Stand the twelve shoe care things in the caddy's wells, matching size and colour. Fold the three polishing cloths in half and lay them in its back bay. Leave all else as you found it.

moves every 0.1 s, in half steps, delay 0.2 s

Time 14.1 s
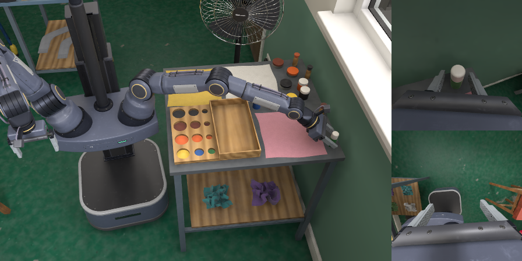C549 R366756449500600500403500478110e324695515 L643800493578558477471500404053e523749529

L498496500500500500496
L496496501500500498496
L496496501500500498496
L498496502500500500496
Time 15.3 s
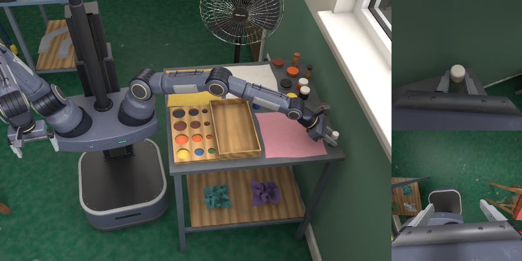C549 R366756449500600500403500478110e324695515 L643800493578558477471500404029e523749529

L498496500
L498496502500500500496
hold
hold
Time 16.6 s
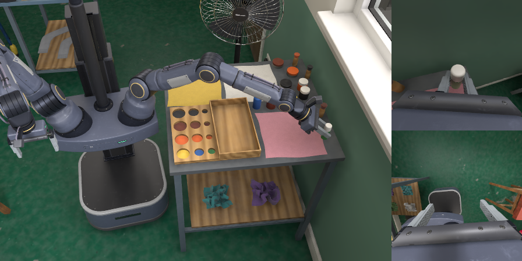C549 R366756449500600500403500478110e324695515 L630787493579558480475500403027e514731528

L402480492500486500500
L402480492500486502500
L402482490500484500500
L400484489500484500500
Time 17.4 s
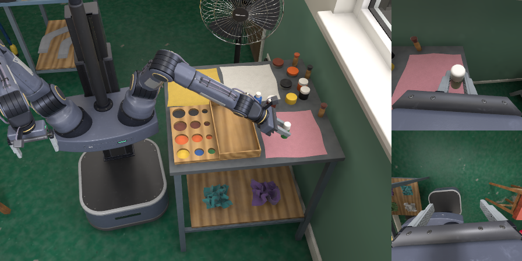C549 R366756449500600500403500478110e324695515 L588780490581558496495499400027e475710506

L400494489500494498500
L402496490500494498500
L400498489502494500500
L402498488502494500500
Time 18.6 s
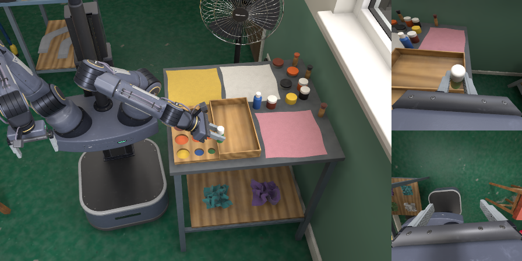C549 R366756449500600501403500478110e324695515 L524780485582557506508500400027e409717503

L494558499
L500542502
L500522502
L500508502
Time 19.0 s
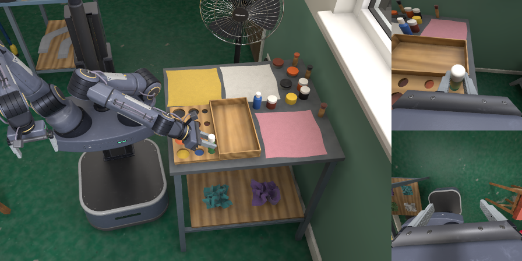C549 R366756449500600500403500478110e324695515 L519792484582557507509500400027e402725501

hold
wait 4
L502500502
hold
hold
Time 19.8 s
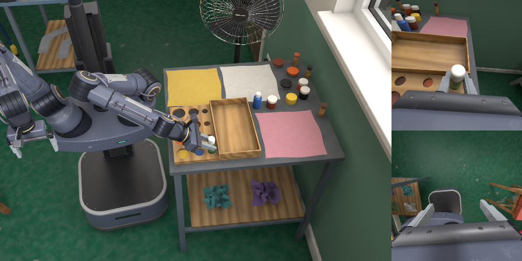C549 R366756449500600500403500478110e324695515 L519794484581558507509500400027e402726499

hold
L501500504
L501502504500500502500
L501506504
L502508504
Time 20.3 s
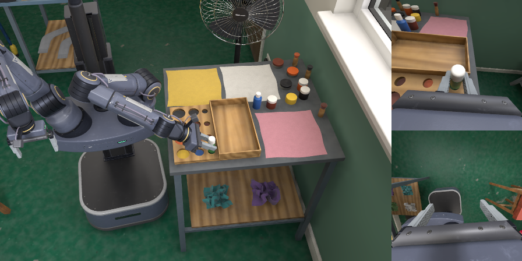C549 R366756449500600500403500478110e324695515 L519794485581558507509500400027e403726499

L501508504
L500508502
L500506502
hold
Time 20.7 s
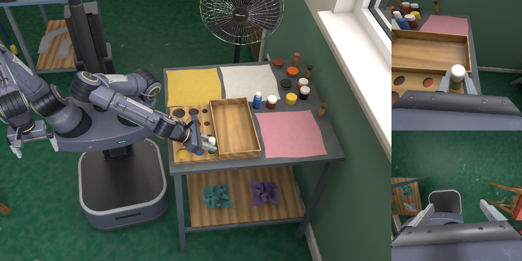C549 R366756449500600500403500478110e324695515 L519796485581558507509500400027e403726498

L500500502
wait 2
L500502502
hold
L500504502
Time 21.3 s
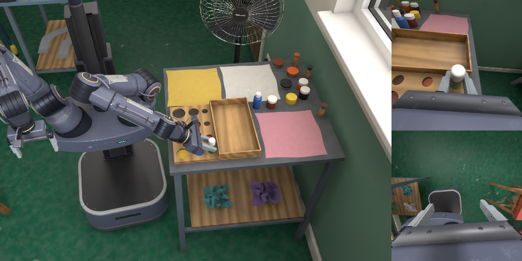C549 R366756449500600500403500478110e324695515 L519796485581558507509500400027e404727498

L500506502
L500506502
hold
hold
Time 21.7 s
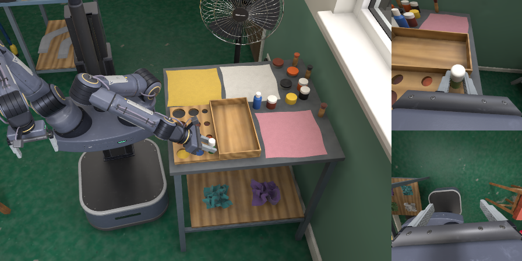C549 R366756449500600500403500478110e324695515 L519798485581558507509500400027e404728497

L500500500
hold
hold
L500498502500500500518
hold
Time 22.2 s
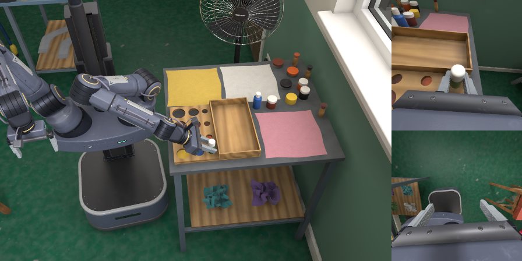C549 R366756449500600500403500478110e324695515 L519798485581558507509500400027e404728497

hold
L500500502
hold
hold
hold
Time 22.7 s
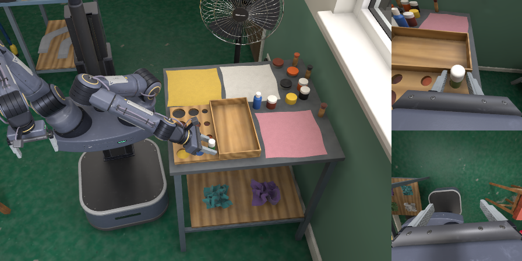C549 R366756449500600500403500478110e324695515 L519798485581558507509500400045e404728497

hold
L498480502498500500503
L494458503
L490434501
L490422501
L501416508500500502500
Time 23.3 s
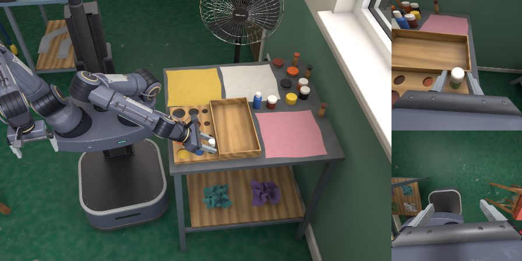C549 R366756449500600500403500478110e324695515 L518794485581558507509500400045e403725500

L520422518
L550450532501502504500
L576482541501504504500
L587500547501504504500
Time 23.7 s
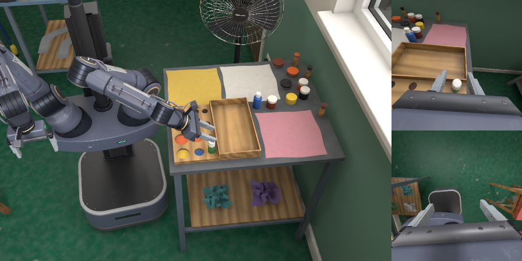C549 R366756449500600501403500478110e324695515 L519777486580559507509500400048e403717509

L589504547501504504500
L589504547499504506500
L587502545499504506500
L585502548499504504500
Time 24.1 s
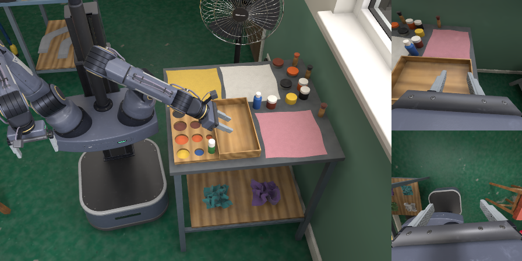C549 R366756449500600500403500478110e324695515 L539775496578563504505501400048e427704510

L585502546501504504500
L585502546501504504500
L585502548499504506500
L583502546499504506500
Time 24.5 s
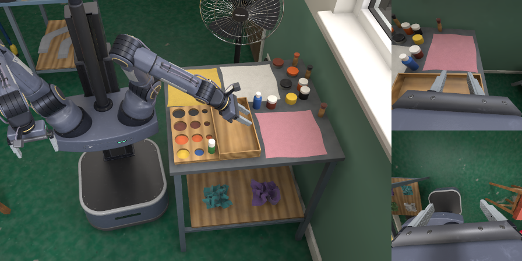C549 R366756449500600500403500478110e324695515 L555776504575566502503501400048e444699515

L585502546499504506500
L585502546501504504500
L587502547501504504500
L582500544499504504500e578518540
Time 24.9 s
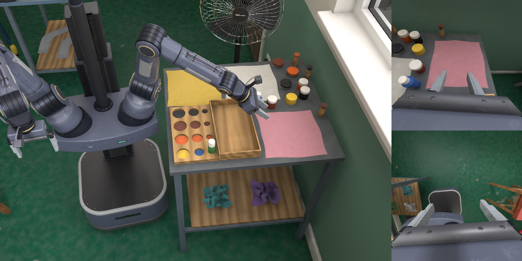C549 R366756449500600500403500478110e324695515 L574777513572569500499501400048e465697525

L578500542499504504500e568522529
L578502542499506506500e569530521
L580504544499504506500e571536517
L585504548499504506500e574544513
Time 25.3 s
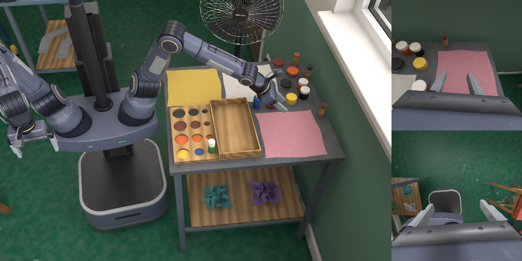C549 R366756449500600500403500478110e324695515 L593777523570572498497500400048e482701533

L585506548501504506500e576552512
L582512542501504506500e576562512
L584518540499504504500e578574512
L572530529e570572509
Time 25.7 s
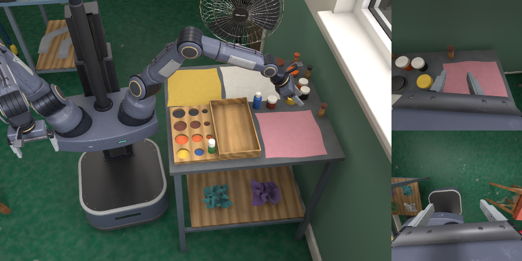C549 R366756449500600500403500478110e324695515 L611778531566575496493500400048e498710536

L559542517500502500500
L541540505
L526532501
L512518500
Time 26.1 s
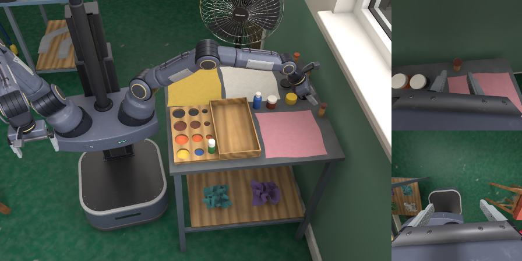C549 R366756449500600500403500478110e324695515 L628785537563577494491500400048e513725538

L502504502
hold
hold
hold
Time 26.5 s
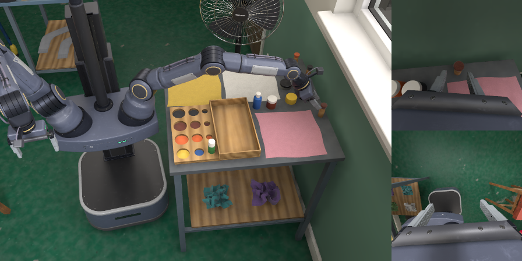C549 R366756449500600500403500478110e324695515 L632790537564577494491500400048e517731538

hold
hold
L496496501
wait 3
L504506499
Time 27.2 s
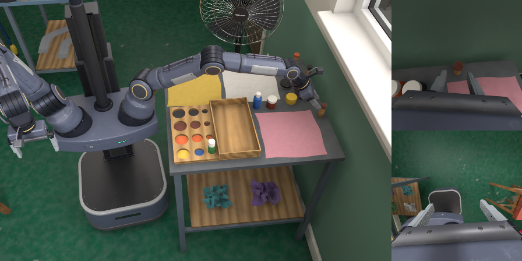C549 R366756449500600500403500478110e324695515 L632790537564577494491500400048e517731538

L510516499
L518528498
L522534497
L524534497
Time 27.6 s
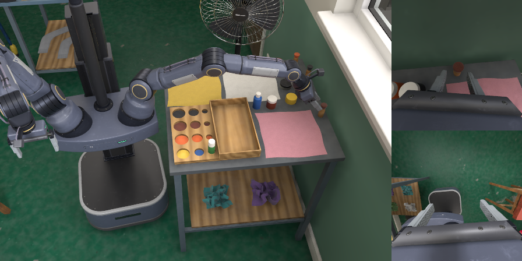C549 R366756449500600500403500478110e324695515 L633793537564577494491500400048e518733538

L522530497
L516524496500498498500
L510516499
L504506499
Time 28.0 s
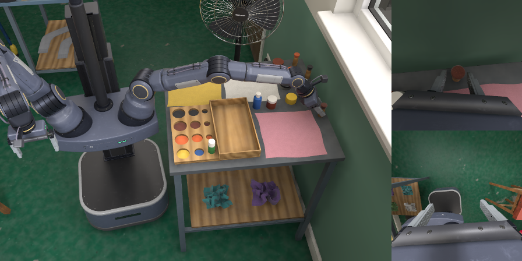C549 R366756449500600500403500478110e324695515 L639800536564577494491500400048e523742538

hold
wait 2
L498498500500500500496
hold
hold
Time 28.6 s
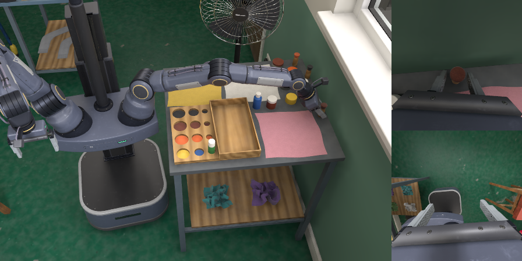C549 R366756449500600500403500478110e324695515 L640802535564576495492500400048e524745538

L498496502
L498496502500500500496
hold
L498498500500500500496
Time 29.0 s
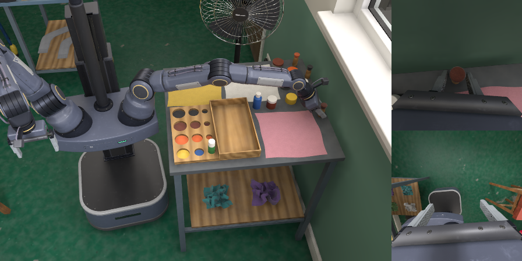C549 R366756449500600500403500478110e324695515 L640802535564577495492500400044e524746538

hold
L498496502500500500496
L498496502
L498498502500500500496
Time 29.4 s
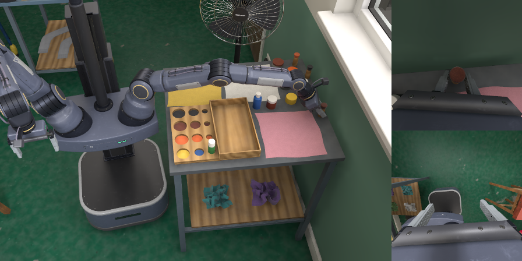C549 R366756449500600500403500478110e324695515 L640802535564577495492500400036e524746538

hold
L496496501500500500496
L496496501
L498496500500500498496
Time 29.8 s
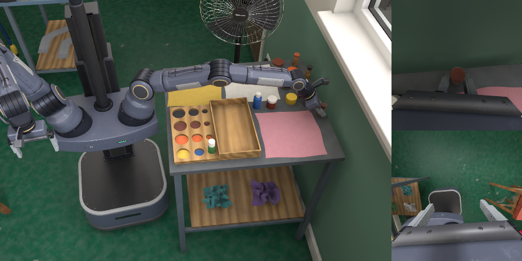C549 R366756449500600500403500478110e324695515 L640802535564577495492500400028e525746538

hold
L498498502500500500496
hold
hold
